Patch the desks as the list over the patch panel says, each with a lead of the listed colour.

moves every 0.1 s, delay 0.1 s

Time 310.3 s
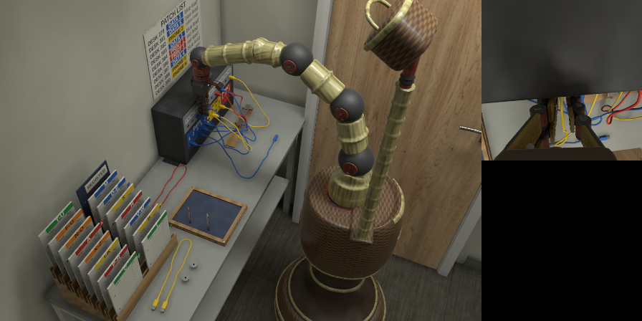C545 R460823648501599510542490590012e545721591

R501498501
hold
hold
R501498500501500501511
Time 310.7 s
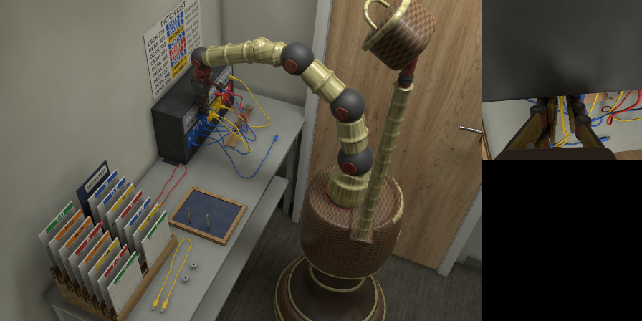C545 R460823648500599511542490590012e546720590

hold
hold
hold
hold
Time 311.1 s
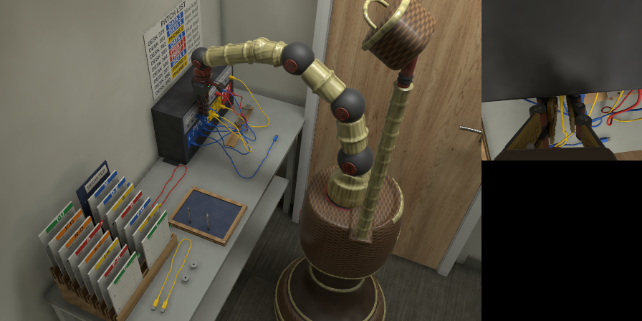C545 R460823648499599511542490590015e547720589

hold
hold
hold
R502495499
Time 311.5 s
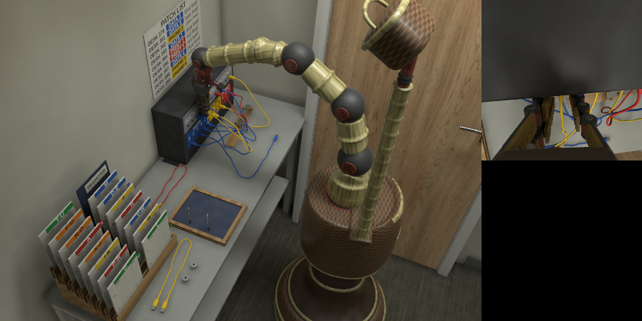C545 R460823649499599512543490590024e547720589

R504489498
R508481493
R513475486500498500500
R514475475500495501500
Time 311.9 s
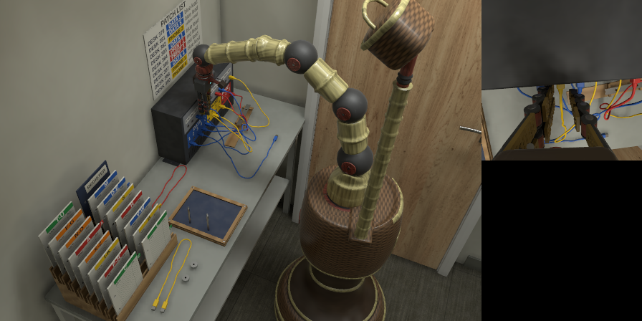C545 R462818647499599512542490590024e550718588

R511481463500492501500
R505488453500490501500
R499495447499487501500
R496499444499486501500
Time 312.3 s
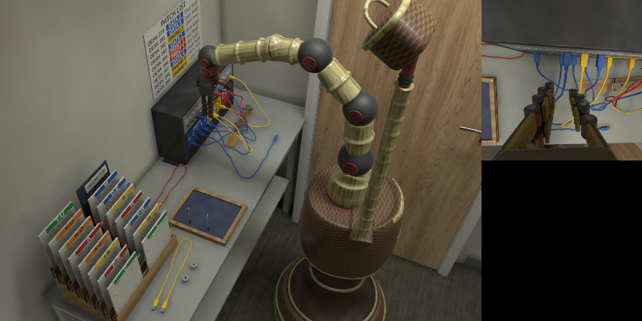C545 R466811630495599512530490595024e559711579

R495500443499485501500
R496500443499485501500
R497500444498485502500
R497502445498485502500
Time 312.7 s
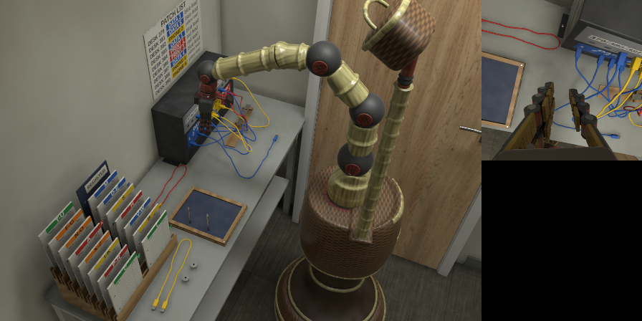C545 R464812605491599510508491599024e564707569

R496504446498486501500
R495507445498486501500
R496509445498485502500
R496509446498485502500
